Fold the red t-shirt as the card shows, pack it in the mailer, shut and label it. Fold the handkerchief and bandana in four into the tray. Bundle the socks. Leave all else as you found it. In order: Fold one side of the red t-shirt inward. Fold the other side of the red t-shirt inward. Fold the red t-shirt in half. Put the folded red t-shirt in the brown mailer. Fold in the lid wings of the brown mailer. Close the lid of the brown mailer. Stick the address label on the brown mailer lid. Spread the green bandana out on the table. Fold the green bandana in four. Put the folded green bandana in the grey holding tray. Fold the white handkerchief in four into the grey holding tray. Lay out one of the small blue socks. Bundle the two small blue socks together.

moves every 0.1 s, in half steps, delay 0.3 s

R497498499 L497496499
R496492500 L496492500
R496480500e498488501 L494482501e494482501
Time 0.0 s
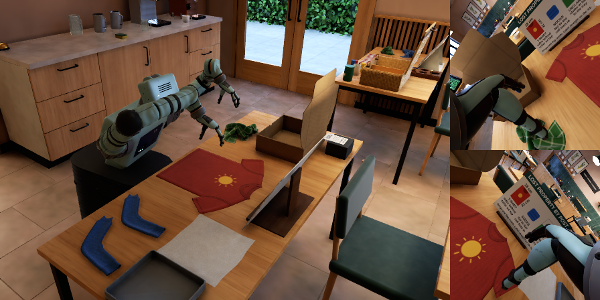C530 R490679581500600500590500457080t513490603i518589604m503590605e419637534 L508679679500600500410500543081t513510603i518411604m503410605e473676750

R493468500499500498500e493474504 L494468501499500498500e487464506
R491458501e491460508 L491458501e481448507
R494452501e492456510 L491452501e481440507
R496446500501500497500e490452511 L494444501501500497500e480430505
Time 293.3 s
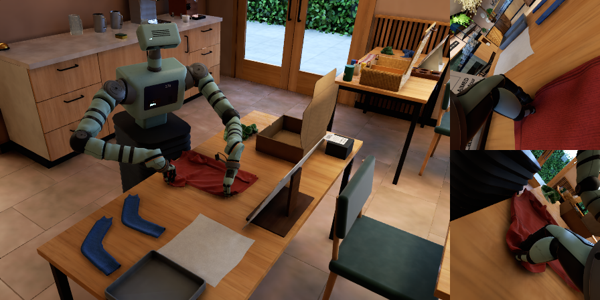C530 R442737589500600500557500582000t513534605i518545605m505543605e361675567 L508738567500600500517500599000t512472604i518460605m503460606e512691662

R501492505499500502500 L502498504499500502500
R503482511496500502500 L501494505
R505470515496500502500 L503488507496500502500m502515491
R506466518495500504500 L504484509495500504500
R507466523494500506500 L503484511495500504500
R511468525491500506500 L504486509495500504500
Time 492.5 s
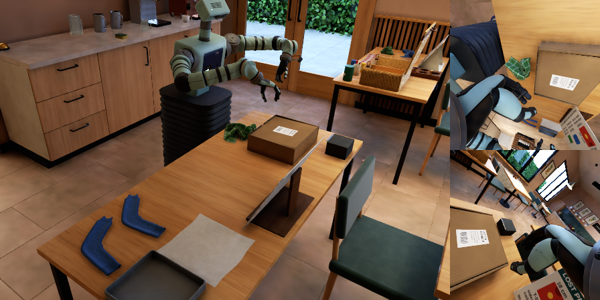C530 R559659653518598500598482501036t513515605i518564605m503564606e457636645 L584658727503533406560424476017t513475604i518446605m504446605e586634832

hold
hold
hold
hold
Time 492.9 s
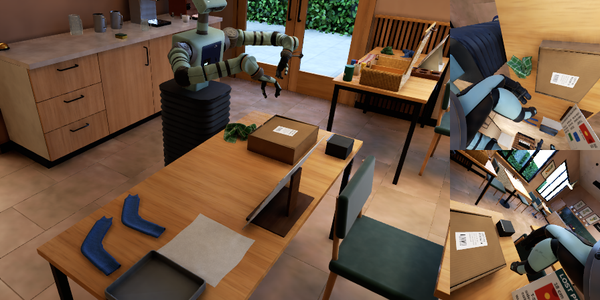C530 R559656653517599501599483501036t513515605i518564605m503564606e457633646 L585656727503533406561424475017t513475604i518446605m504446605e585631832

B499499501
B494493510
B484483526
B475472541
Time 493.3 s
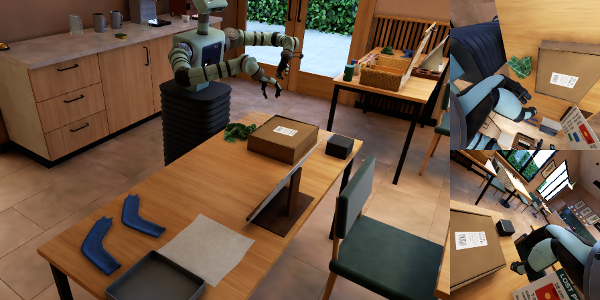C530 R559656653517598501598483501036t513515605i518564605m503564606e457633646 L585656726503533406560424475017t513475604i518446605m504446605e585631832

B469464551
B466461556
B467463554
B473470544
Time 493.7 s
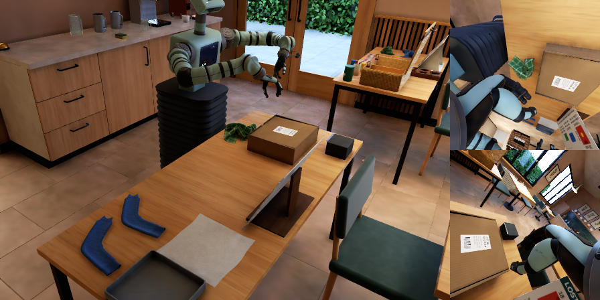C530 R558656661517599502598483512036t513515605i518564605m503564606e457633642 L576656737514533407563424482017t513475604i518446605m504446605e563630842

B482480530
B492491514
R511500508
L505500506
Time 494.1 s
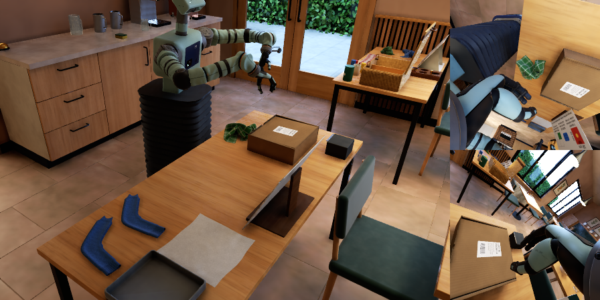C530 R554656668517598505595482524036t513515605i518564605m503564606e459633638 L562655746526533409564424490017t513475604i518446605m504446605e537631849

hold
hold
hold
hold
